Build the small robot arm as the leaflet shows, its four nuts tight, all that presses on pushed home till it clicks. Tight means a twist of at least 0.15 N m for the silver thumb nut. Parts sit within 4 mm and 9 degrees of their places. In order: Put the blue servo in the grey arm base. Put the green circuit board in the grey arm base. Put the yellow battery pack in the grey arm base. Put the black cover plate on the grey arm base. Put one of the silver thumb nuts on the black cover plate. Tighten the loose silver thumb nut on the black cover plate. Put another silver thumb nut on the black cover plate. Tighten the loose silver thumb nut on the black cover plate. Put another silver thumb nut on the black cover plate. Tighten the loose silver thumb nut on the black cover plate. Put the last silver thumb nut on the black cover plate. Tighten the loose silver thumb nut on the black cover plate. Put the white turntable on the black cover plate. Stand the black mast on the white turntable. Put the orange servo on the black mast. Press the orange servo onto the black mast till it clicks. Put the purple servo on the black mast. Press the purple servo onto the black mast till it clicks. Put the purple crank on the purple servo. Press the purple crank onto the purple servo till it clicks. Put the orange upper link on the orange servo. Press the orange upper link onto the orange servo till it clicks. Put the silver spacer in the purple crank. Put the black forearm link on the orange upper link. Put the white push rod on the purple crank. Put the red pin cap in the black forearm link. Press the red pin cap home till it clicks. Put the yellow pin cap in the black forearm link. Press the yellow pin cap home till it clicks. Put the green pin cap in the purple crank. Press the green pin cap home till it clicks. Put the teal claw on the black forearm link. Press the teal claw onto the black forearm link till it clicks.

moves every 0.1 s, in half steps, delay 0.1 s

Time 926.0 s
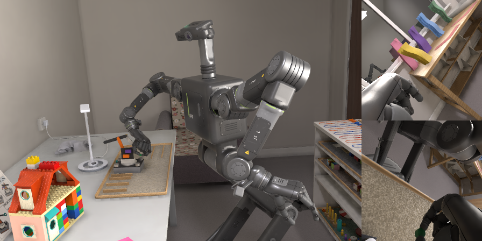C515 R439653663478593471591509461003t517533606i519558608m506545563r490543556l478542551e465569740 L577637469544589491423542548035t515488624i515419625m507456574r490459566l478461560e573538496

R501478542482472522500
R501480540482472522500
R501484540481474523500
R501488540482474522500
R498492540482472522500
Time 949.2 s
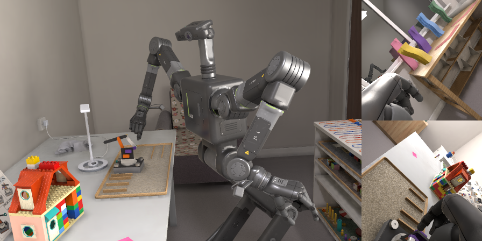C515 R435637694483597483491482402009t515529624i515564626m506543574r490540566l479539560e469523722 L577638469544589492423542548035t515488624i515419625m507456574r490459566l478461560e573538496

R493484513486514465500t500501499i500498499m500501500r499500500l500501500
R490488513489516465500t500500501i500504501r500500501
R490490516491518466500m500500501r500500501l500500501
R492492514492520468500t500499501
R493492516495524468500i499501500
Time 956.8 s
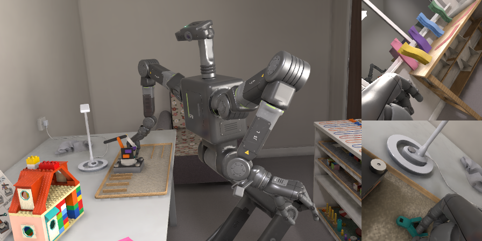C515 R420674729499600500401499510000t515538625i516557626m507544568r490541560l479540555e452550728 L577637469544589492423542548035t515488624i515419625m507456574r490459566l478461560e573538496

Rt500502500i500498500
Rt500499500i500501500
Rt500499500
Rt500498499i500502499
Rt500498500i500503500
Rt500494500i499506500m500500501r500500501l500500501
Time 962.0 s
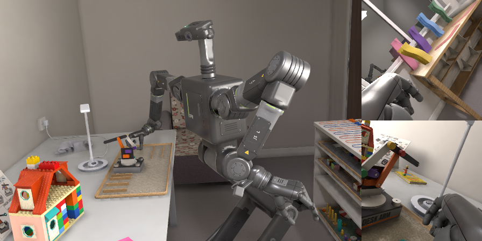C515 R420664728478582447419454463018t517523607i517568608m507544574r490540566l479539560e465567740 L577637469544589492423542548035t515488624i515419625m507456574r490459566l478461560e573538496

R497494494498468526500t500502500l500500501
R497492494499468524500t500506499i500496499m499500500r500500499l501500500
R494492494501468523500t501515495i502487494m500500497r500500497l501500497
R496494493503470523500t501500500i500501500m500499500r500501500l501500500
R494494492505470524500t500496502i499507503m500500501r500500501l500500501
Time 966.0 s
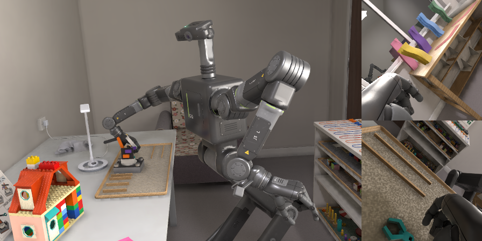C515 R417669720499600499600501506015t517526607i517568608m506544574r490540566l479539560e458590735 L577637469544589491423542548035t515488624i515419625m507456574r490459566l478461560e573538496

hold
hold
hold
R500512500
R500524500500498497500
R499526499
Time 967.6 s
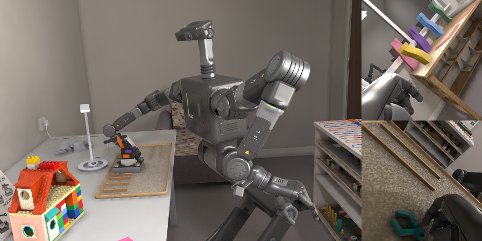C515 R417679720500600500600500509015t517526607i517568608m506544574r490540566l479539560e457596732 L577637469544589491423542548035t515488624i515419625m507456574r490459566l478461560e573538496

R499500499
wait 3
R499500499
R499502499t500503500i500497500
Rt500505500i500495500
Ri500495500
Ri501495500
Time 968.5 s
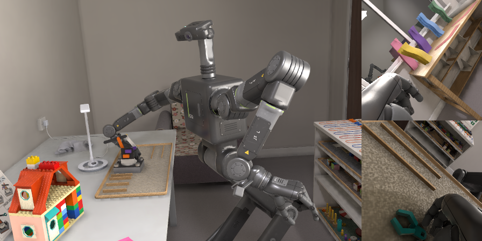C515 R417679720500600500600500509012t517527607i517566608m506544574r490540566l479539560e456597732 L577637469544589492423542548035t515488624i515419625m507456574r490459566l478461560e573538496

Rt501502500i501495500
Ri501494500
Rt500503500i500494500
Rt500500499i500498499
Rt500504497i501496497m500500498r500501498l500500498
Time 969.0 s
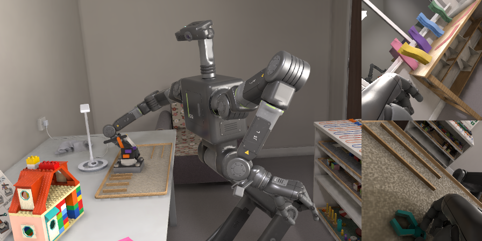C515 R417679720500600500600500509004t518532607i518558609m506544574r490540566l479539560e456597732 L577637469544589492423542548035t515488624i515419625m507456574r490459566l478461560e573538496

Rt501508495i502493494m500500497r500500497
Rt501509496i502492495m500500497r500500497l501500497
R500494500t501509496i502489495m500500497r500500497
R500490500m500500497r500500497l501501497
R499482501i501489494m500500497r500500497
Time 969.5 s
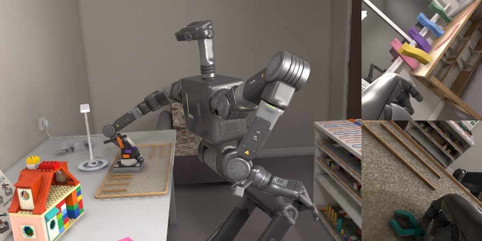C515 R417679720500600500600500509004t518533606i519559608m506544571r490540563l479539557e456597732 L577637469544589492423542548035t515488624i515419625m507456574r490459566l478461560e573538496

R497478500m500500497r500500497l500500498
R497476500m500500497r500501497l500500498
R499478499
R499484499m500500497r500501498l500501498
hold
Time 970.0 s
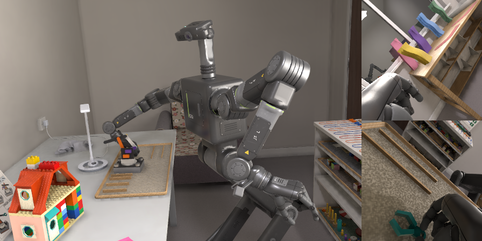C515 R417674720500600500600500509004t518532607i519558609m506544566r490541558l479540553e457594733 L577637469544589491423543548035t515488624i515419625m507456574r490459566l478461560e573538496

hold
Rm500501499r499501499l500501499
hold
R499492499499498501500
R500480500494496506500r500502499
R499468501489492512500
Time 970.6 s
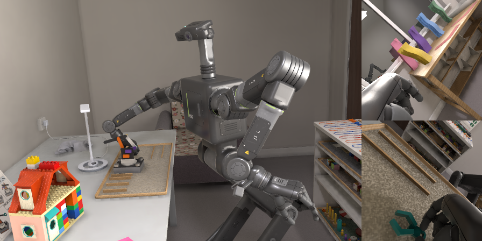C515 R417673720499600499599501510004t518532607i519558609m506545563r490542556l478542551e457593734 L577637469544589492423543548035t515488624i515419625m507456574r490459566l478461560e573538496

R497462503483486517500
R493460502478482520500
R492464500476480522500
R487468499478480523500
R484472499478480523500
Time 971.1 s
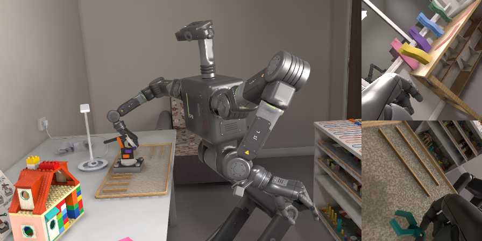C515 R416664720486598484596517520004t518532607i519558609m506545563r490543556l478542551e463579740 L577637469544589491423543548035t515488624i515419625m507456574r490459566l478461560e573538496

R483476500476480522500
R484478499476480522500
R483480498477480525500
R480480498477480525500
R479480496478480523500
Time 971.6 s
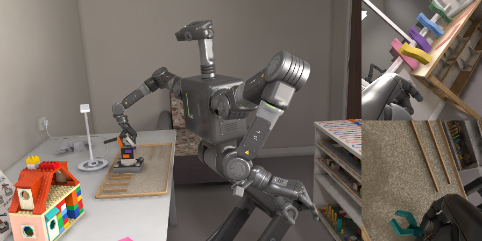C515 R411658719471588462585542531004t518532607i519558609m506545563r490543556l478542551e469566742 L577637469544589491423543548035t515488624i515419625m507456574r490459566l478461560e573538496

R479482496476480522500
R477482495475480523500
R479484496478480523500
R477482495478480523500
R477484492478480523500
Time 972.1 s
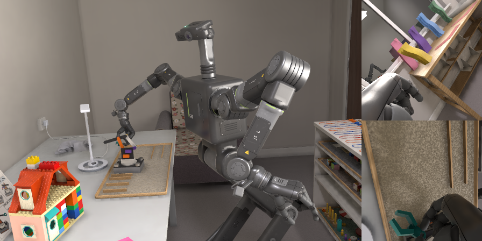C515 R406653717463570439568565534004t518532607i519558609m506545563r490543556l478542551e473561742 L577637469544589491423543548035t515488624i515419625m507456574r490459566l478461560e573538496

R476484491477480525500
R477484492477480525500
R476484491478480523500
R476486488478480523500
R477486486476480522500
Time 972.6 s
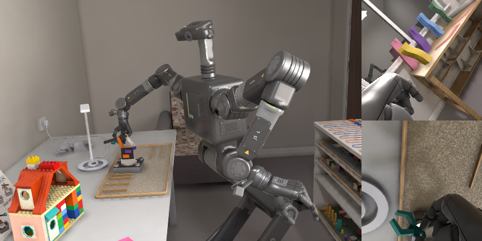C515 R400648715463546419544585528004t518532607i519558609m506545563r490543556l478542551e474563743 L577637469544589491423542548035t515488624i515419625m507456574r490459566l478461560e573538496

R476486485477480525500
R476486482478480523500
R477486481478480523500
R478488476478480523500
R478490474477480525500
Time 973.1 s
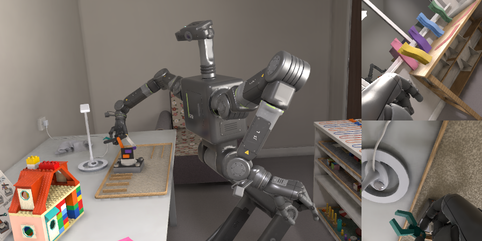C515 R394643710472521406521596516004t518532607i519558609m506545563r490543556l478542551e471569743 L577637469544589492423542548035t515488624i515419625m507456574r490459566l478461560e573538496

R481492468478480523500
R484494465479482522500
R488496464482486516500
R492498465489492509500
R494498472496496504500
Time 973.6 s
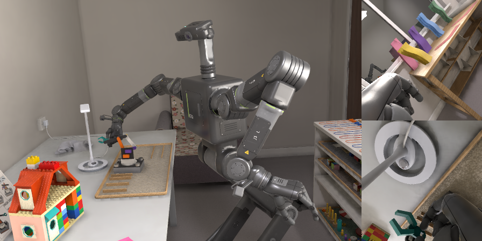C515 R391641702485500401502600500004t518532607i519558609m506545563r490543556l478542551e466576741 L577637469544589491423543548035t515488624i515419625m507456574r490459566l478461560e573538496

hold
hold
R499500499500500500500
hold
hold
R498500493499498501500
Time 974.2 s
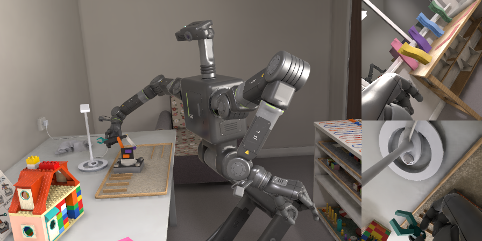C515 R390641699486499401501600499004t518532607i519558609m506545563r490543556l478542551e465577741 L577637469544589491423543548035t515488624i515419625m507456574r490459566l478461560e573538496

R495502487496496502500
R495504485496494502500
R494504486496496502500
hold
hold
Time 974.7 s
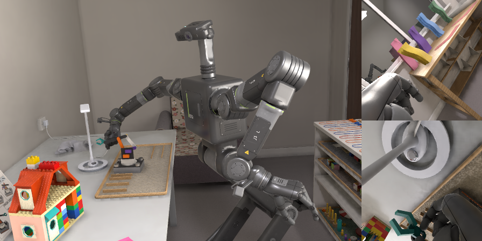C515 R390642697489496401499600496004t518532607i519558609m506545563r490543556l478542551e464579740 L577637469544589491423543548035t515488624i515419625m507456574r490459566l478461560e573538496

hold
R498500496500498500500
R498498493497498500500
hold
R497498494
R500500494
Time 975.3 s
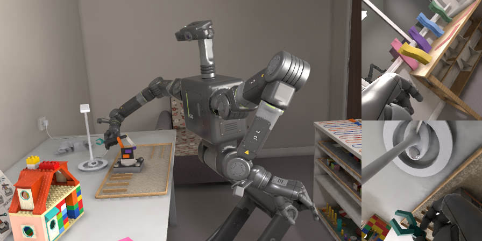C515 R390641696490494401499600494004t518532607i519558609m506545563r490543556l478542551e463580739 L577637469544589491423543548035t515488624i515419625m507456574r490459566l478461560e573538496

R498500493
R498500493
hold
R498498496
hold
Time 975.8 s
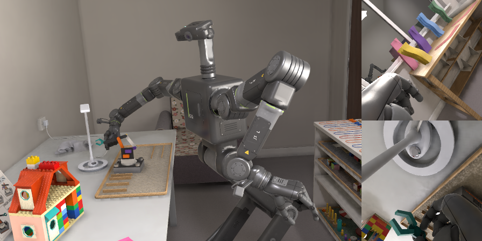C515 R390642695490494401499600494004t518532607i519558609m506545563r490543556l478542551e463580739 L577637469544589491423542548035t515488624i515419625m507456574r490459566l478461560e573538496

hold
hold
R497500500499496499500
R497500500497492500500
R496502499497490500500
R496500499
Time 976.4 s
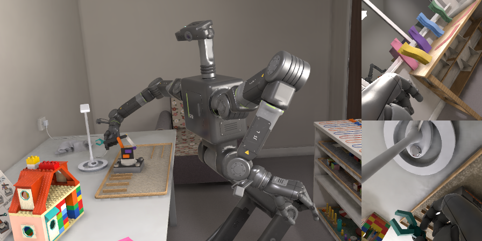C515 R390641695493493400500600493004t518532607i519558609m506545563r490543556l478542551e462581739 L577637469544589491423542548035t515488624i515419625m507456574r490459566l478461560e573538496

hold
hold
hold
hold
hold
hold
R499500499
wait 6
R497498500
R499498499
hold
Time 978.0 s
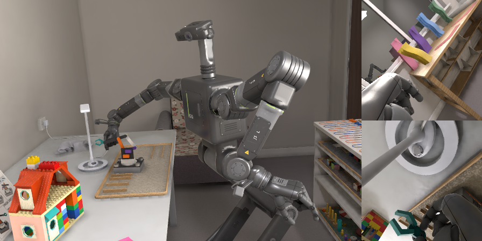C515 R389642695495493400500600493004t518532607i519558609m506545563r490543556l478542551e461582738 L577637469544589491423543548035t515488624i515419625m507456574r490459566l478461560e573538496

hold
hold
R500500500
hold
R499502499
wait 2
R496500499
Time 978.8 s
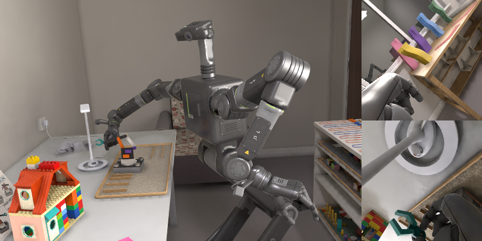C515 R390642695495493400500600493004t518532607i519558609m506545563r490543556l478542551e461582738 L577637469544589491423543548035t515488624i515419625m507456574r490459566l478461560e573538496

R496498499
hold
R499496499
hold
hold
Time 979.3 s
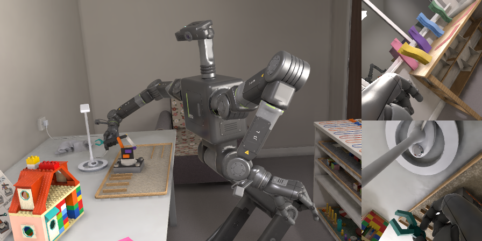C515 R389642695495493400500600493004t518532607i519558609m506545563r490543556l478542551e461582738 L577637469544589491423543548035t515488624i515419625m507456574r490459566l478461560e573538496

R501498499
hold
hold
R499502499t500509496i502489493
hold
hold
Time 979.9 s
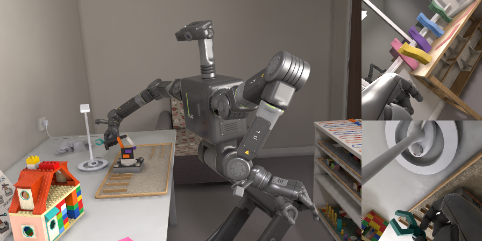C515 R390641695495493400500600493004t518532607i519558609m506545563r490543556l478542551e461582738 L577637469544589491423542548035t515488624i515419625m507456574r490459566l478461560e573538496

hold
R497498500500500494500
R497498503498500490500
hold
R497500500500500497500
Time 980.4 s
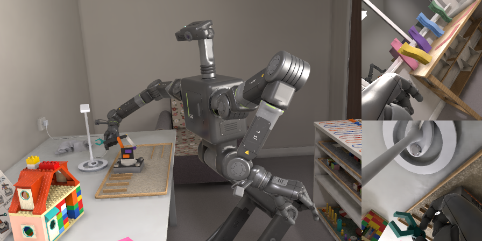C515 R389641695495492400503600492004t518532607i519558609m506545563r490543556l478542551e461583738 L577637469544589491423542548035t515488624i515419625m507456574r490459566l478461560e573538496

hold
hold
hold
R500498497
R501498496500500497500
R500500494
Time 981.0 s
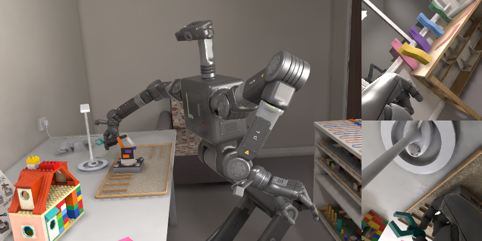C515 R389641695495492400504600492004t518532607i519558609m506545563r490543556l478542551e460583738 L577637469544589491423543548035t515488624i515419625m507456574r490459566l478461560e573538496

R500500494
R498500493
R500498494
R498498493
hold
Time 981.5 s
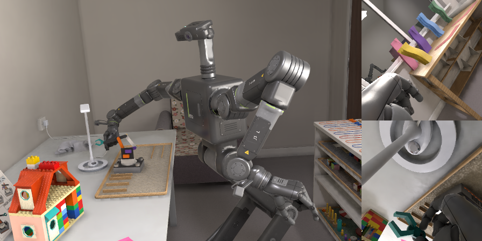C515 R390641694495492400505600492004t518532607i519558609m506545563r490543556l478542551e461583738 L577637469544589491423543548035t515488624i515419625m507456574r490459566l478461560e573538496

R498500496
hold
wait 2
R497498497
R496500496500496500500
R497500494500494500500
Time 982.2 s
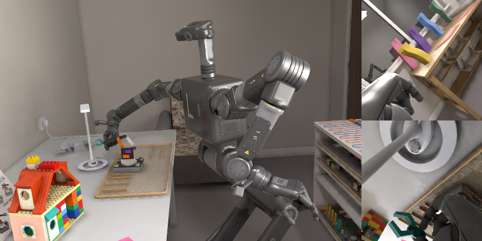C515 R390641693495492400506600492004t518532607i519558609m506545563r490543556l478542551e461583738 L577637469544589491423543548035t515488624i515419625m507456574r490459566l478461560e573538496

hold
hold
hold
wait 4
R498498496
R498498496503498500500
